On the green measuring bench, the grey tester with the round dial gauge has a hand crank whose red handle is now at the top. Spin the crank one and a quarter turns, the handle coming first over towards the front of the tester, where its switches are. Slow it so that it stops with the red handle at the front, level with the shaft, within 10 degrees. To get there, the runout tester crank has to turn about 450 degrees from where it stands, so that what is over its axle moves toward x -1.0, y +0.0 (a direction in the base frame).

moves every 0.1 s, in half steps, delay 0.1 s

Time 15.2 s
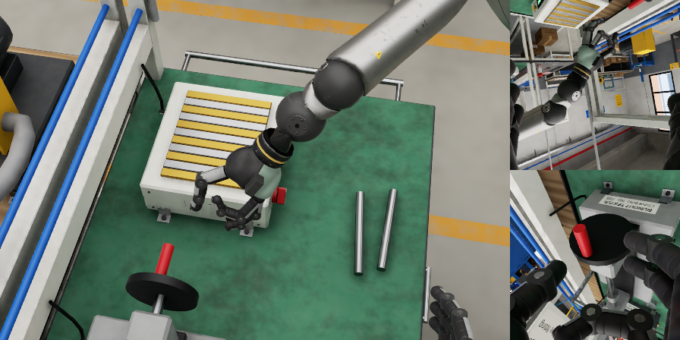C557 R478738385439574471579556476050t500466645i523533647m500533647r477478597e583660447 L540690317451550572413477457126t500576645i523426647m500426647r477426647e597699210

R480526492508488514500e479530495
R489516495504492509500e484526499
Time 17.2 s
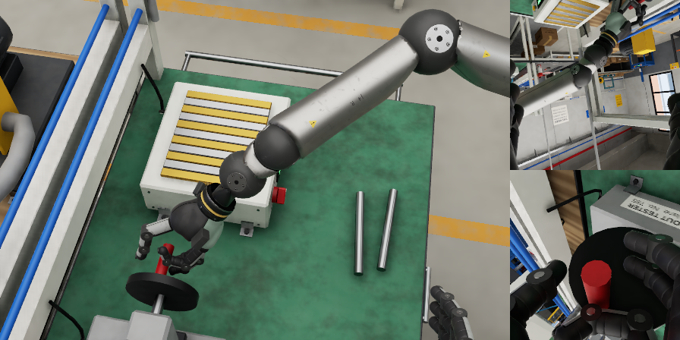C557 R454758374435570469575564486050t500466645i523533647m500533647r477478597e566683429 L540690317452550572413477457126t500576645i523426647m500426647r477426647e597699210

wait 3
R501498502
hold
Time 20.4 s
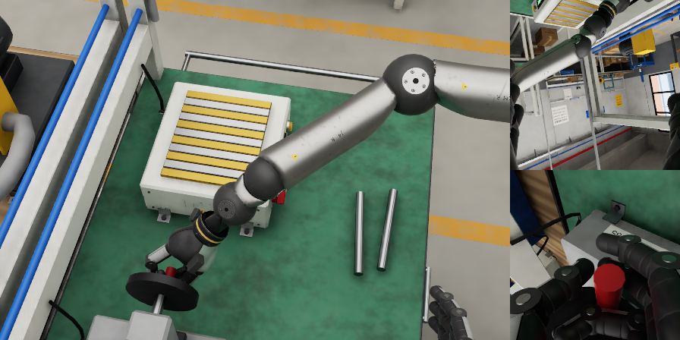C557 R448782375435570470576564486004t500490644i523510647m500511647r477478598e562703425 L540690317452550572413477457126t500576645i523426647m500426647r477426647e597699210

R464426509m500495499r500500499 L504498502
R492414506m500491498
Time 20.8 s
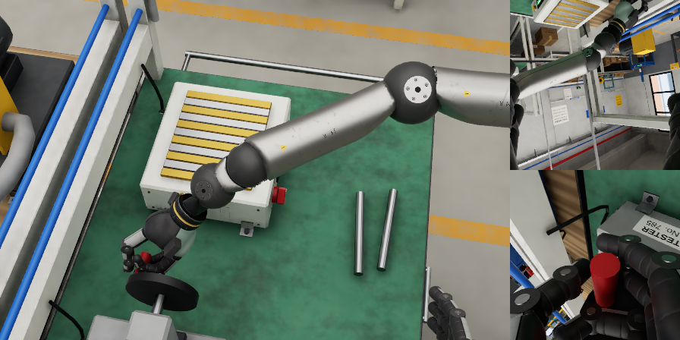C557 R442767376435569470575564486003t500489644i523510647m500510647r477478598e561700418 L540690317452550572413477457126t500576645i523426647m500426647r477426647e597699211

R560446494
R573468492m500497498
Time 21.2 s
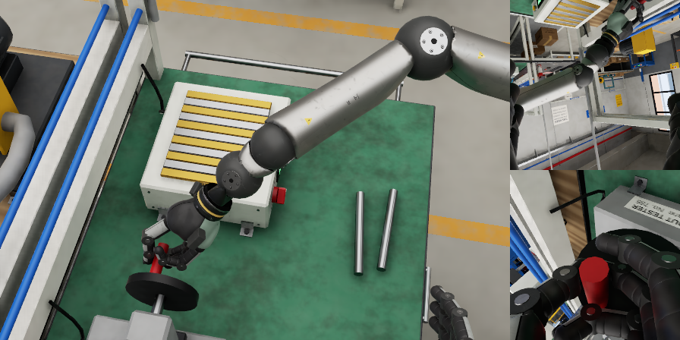C557 R454758374434569470575565485000t500488645i523510647m500504645r477478598e565687430 L540690317452550572413477457126t500576645i523426647m500426647r477426647e597699210

R559532490m500511502e508500524
R541540495t500503500m500507503e503510515
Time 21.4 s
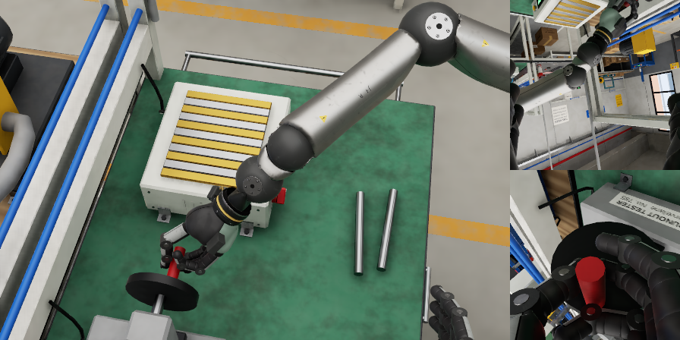C557 R462760372435569470575564485003t500488645i523510647m500508645r477478598e567685435 L540690317452550572413477457126t500576645i523426647m500426647r477426647e597699210

R528544497m500501502
R514538499t500504500m500497500
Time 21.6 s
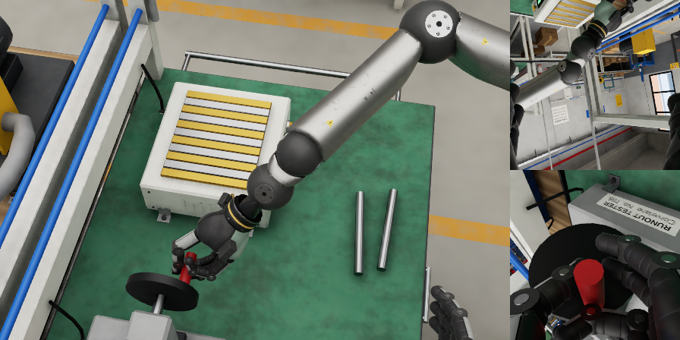C557 R465765371435569470575564485008t500488645i523510647m500514647r477478598e568686437 L540690317452550572413477457126t500576645i523426647m500426647r477426647e597699210

R508528501t500504499
R504518502
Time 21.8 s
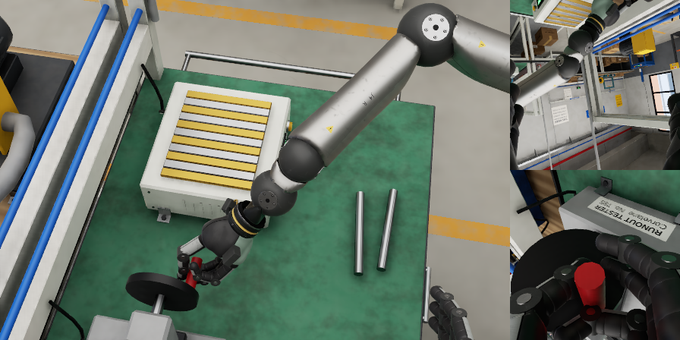C557 R466769371435570470575564485004t500490645i523510647m500511647r477478597e568688438 L540690317452550572413477457126t500576645i523426647m500426647r477426647e597699210

R502512503t500501499
Rt500499499r500501500
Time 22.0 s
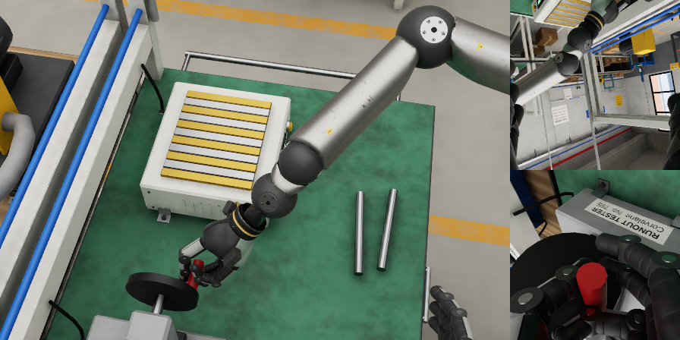C557 R466771371435570470575564485002t500491645i523510647m500510647r477478597e567689438 L540690317452550572413477457126t500576645i523426647m500426647r477426647e597699210

Rt500496499
Rt500494500r500501501
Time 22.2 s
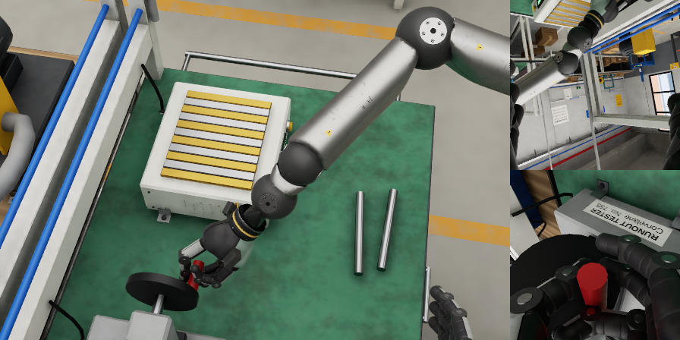C557 R466771371435570470575564485002t500491644i523510647m500510647r477478597e567690438 L540690317452550572413477457126t500576645i523426647m500426647r477426647e597699210

Rt500497501
Rt500488501i500509500m500509500r500500502
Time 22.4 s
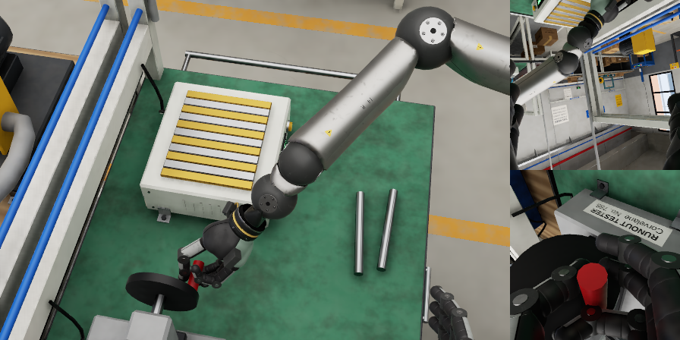C557 R466771371435570470575564485005t500487644i523510647m500510647r477479597e567690438 L540690317452550572413477457126t500576645i523426647m500426647r477426647e597699210

Rt500482500i500508499
R503500500t500482500i500509500m500509500
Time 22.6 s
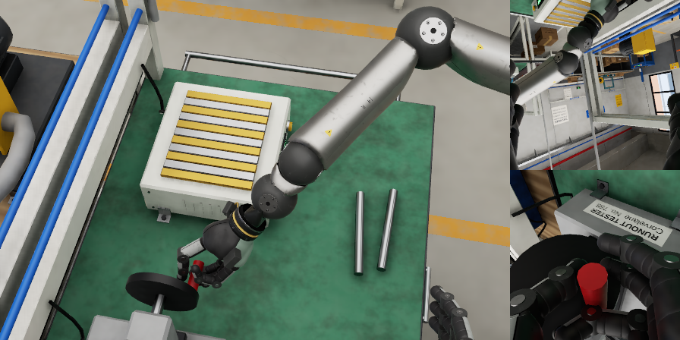C557 R466771371435570470575564485014t500483645i523514646m500514647r477479598e567690438 L540690317452550572413477457126t500576645i523426647m500426647r477426647e597699210

Rt500486500i500511500m500510500r500499501
Ri500512500m500511500
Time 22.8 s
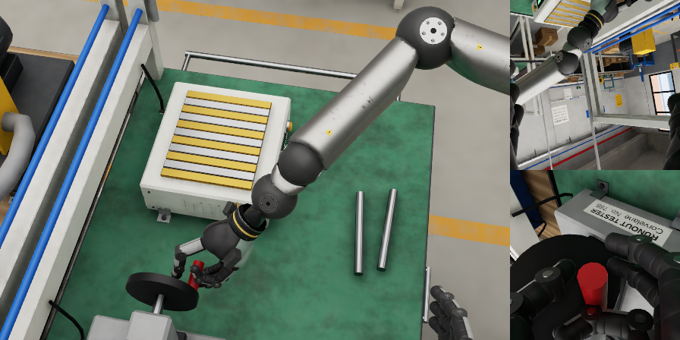C557 R467771371435570470575564485030t500472645i523519646m500519647r477478598e567690438 L540690317452550572413477457126t500576645i523426647m500426647r477426647e597699210

R501498502i500512500m500511500r500499499
Rm500508500
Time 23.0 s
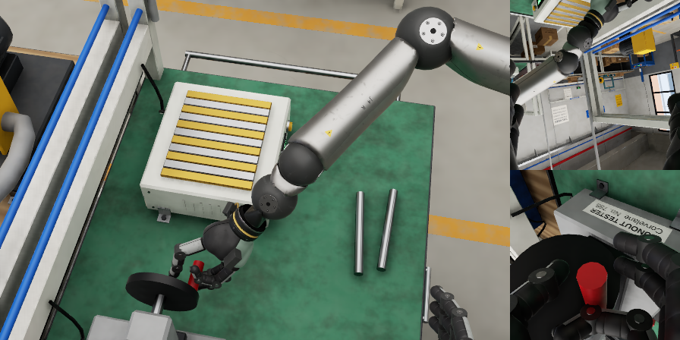C557 R467771371435570470575564485041t500467645i523526646m500526647r477478598e567690438 L540690317452550572413477457126t500576645i523426647m500426647r477426647e597699210

Rm500505500r500501498
Rr500502498
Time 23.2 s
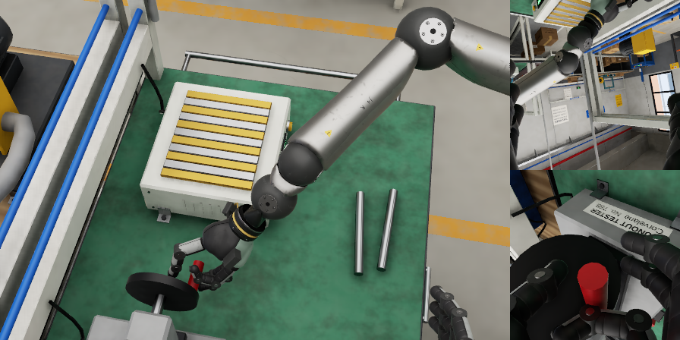C557 R466771371435570470575564485047t500466645i523531646m500531647r477477597e567690438 L540690317452550572413477457126t500576645i523426647m500426647r477426647e597699210

Rr500502499
Rr500500501
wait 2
R513486508
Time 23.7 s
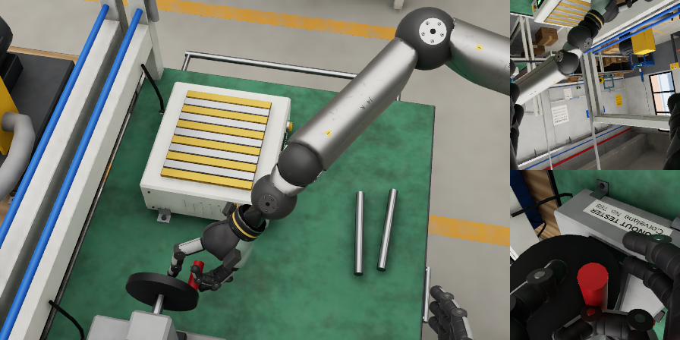C557 R466771371435570470575564485049t500466645i523532646m500532647r477479597e567690438 L540690317452550572413477457126t500576645i523426647m500426647r477426647e597699210

R527474513
R541458520
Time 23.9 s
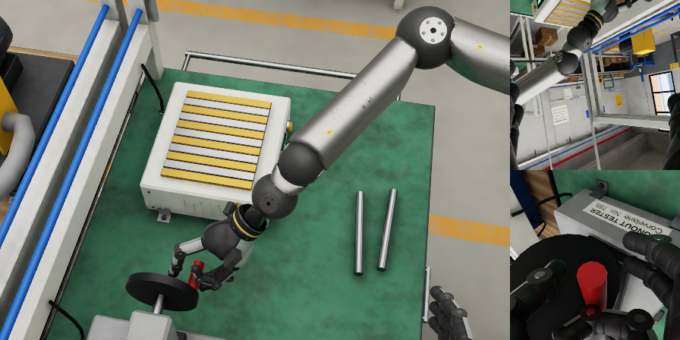C557 R467770372435570470575564485049t500466645i523532646m500533647r477478597e568689439 L540690317452550572413477457126t500576645i523426647m500426647r477426647e597699210

R553442526
R565430532
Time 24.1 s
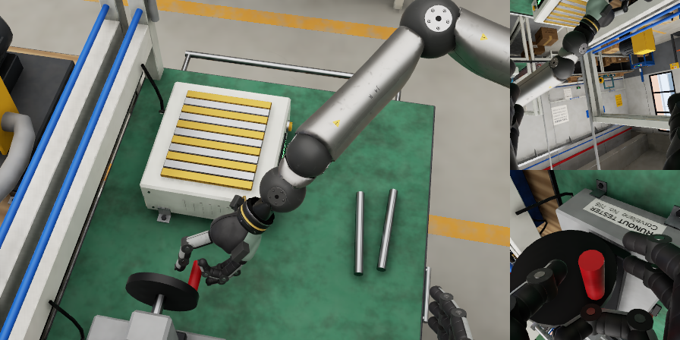C557 R471766373435570470575564485049t500466645i523532646m500533647r477478597e570686443 L540690317452550572413477457126t500576645i523426647m500426647r477426647e597699210

R569428534e547448552
R565432532e547450545
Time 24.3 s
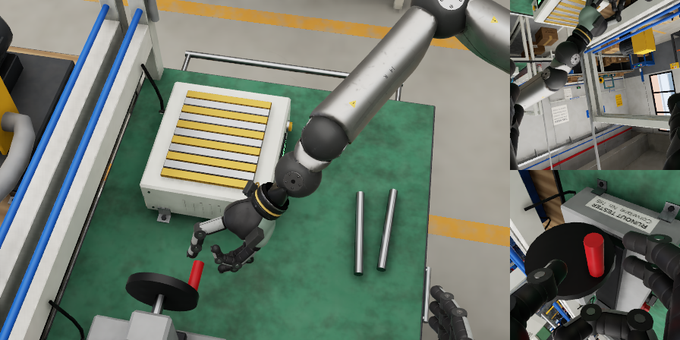C557 R478759377435569470575564485049t500466645i523532646m500533647r477478597e575680449 L540690317452550572413477457126t500576645i523426647m500426647r477426647e597699210

R560440528
R545454522
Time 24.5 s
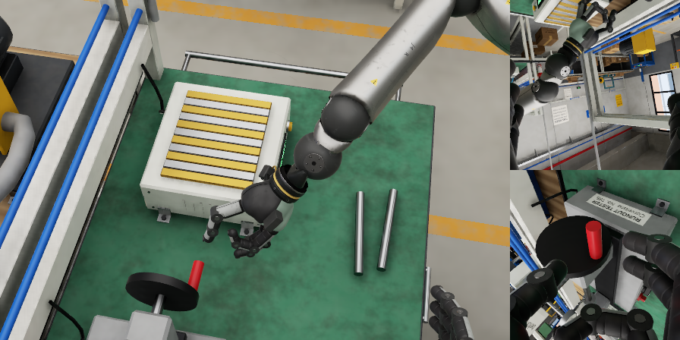C557 R485751380434569470575565485049t500466645i523532646m500533647r477478597e580675454 L540690317452550572413477457126t500576645i523426647m500426647r477426647e597699210

R529470513
R515484507
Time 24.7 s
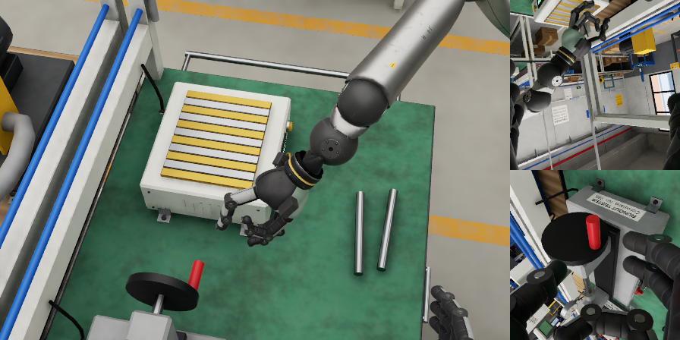C557 R490746382435569470575564485049t500466645i523532646m500533647r477478597e584671458 L540690317452550572413477457126t500576645i523426647m500426647r477426647e597699210

R505494504
hold
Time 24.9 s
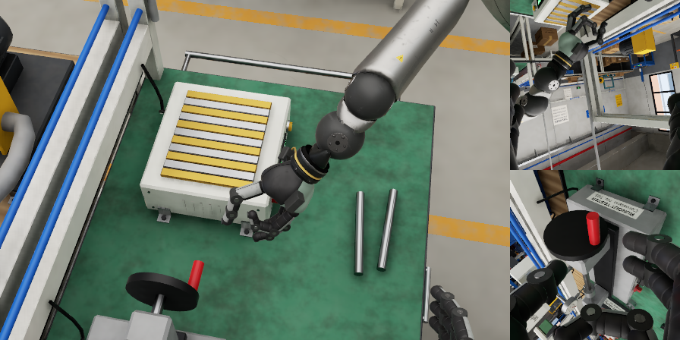C557 R492744383435569469575564485049t500466645i523532646m500533647r477478597e586670459 L540690317452550572413477457126t500576645i523426647m500426647r477426647e597699210

hold
hold
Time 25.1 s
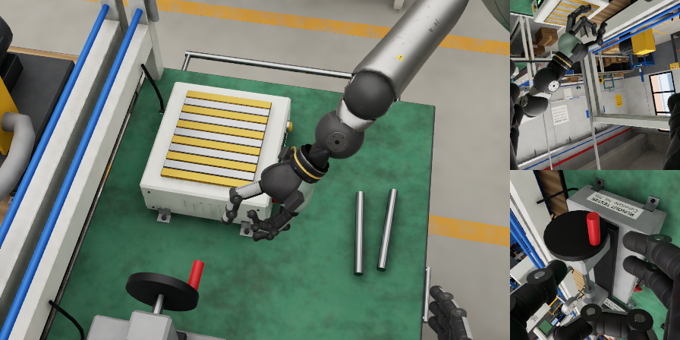C557 R492744383435570469575564485049t500466645i523532646m500533647r477478597e586670459 L540690317452550572413477457126t500576645i523426647m500426647r477426647e597699210

hold
hold
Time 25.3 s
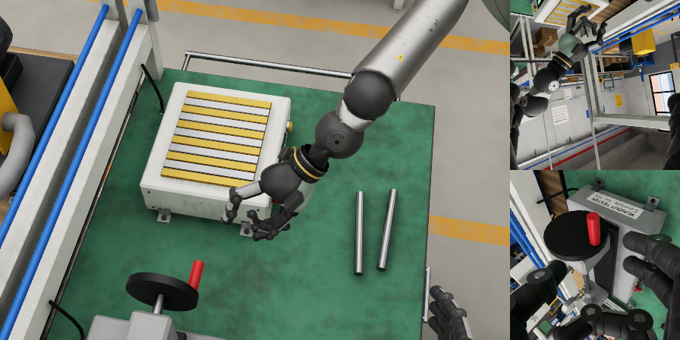C557 R492744383435570469575564485049t500466645i523532646m500533647r477478597e586670459 L540690317452550572413477457126t500576645i523426647m500426647r477426647e597699210

hold
hold
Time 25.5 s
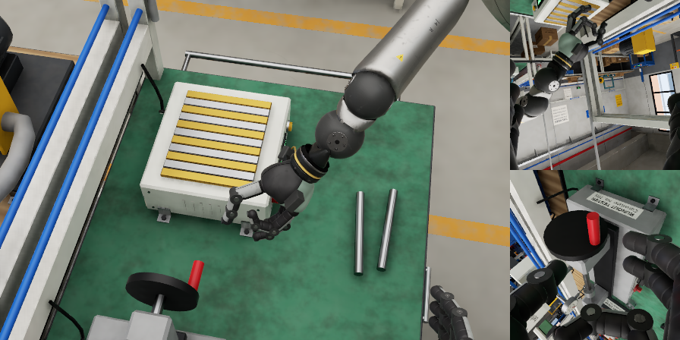C557 R492744383435570469575564485049t500466645i523532646m500533647r477478597e586670459 L540690317452550572413477457126t500576645i523426647m500426647r477426647e597699210

hold
hold
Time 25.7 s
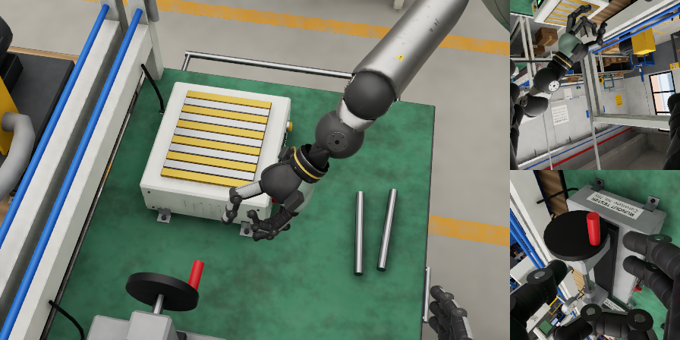C557 R492744383435570469575564485049t500466645i523532646m500533647r477478597e586670459 L540690317452550572413477457126t500576645i523426647m500426647r477426647e597699210

done
